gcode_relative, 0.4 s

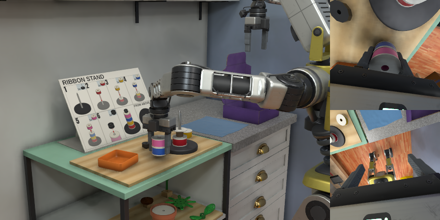R 378 -141 1245, 0 0 -100, 0 -100 0, 110. L 461 330 916, -1 0 -100, -98 -21 1, 55. Base. Camera -513 1303 1412, 68 -69 -25, -72 -70 0

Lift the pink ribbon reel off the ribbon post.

T2 G91 G1 X0.0 Y0.2 Z-14.8 A0.0 B0.0 C0.0 S46.0
